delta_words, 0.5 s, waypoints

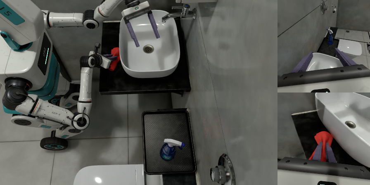R -172 1133 848, 40 68 61, 83 0 -55, 16. L 28 865 747, 37 62 -69, -88 0 -47, 100. Camera 1912, -1 88 47, 100 2 0

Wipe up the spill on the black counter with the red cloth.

R right 5 down 4 near 32 tipaway 0 close 7 L right 0
